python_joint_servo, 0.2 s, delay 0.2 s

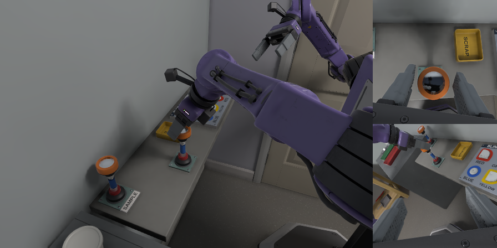R joints 148 119 71 135 -26 -92 -148, 354 -287 235, 47 73 -49, 61 -67 -43, 94. L joints 125 25 65 98 79 68 32, 572 26 130, 46 -17 -87, -36 -93 0, 61. Torso joints 585. Base. Camera 436 521 518, 19 -78 -59, -97 -23 -1
right.servo_j([2.583, 2.071, 1.234, 2.363, -0.457, -1.613, -2.587])
right.gripper.move(0.094)
left.servo_j([2.175, 0.437, 1.137, 1.706, 1.376, 1.192, 0.550])
left.gripper.move(0.061)
torso.move(0.585)
base.move(0.000, 0.000, 0.000)

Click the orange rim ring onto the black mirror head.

right.servo_j([2.583, 2.073, 1.236, 2.365, -0.456, -1.614, -2.586])
left.servo_j([2.240, 0.476, 1.159, 1.753, 1.405, 1.247, 0.527])
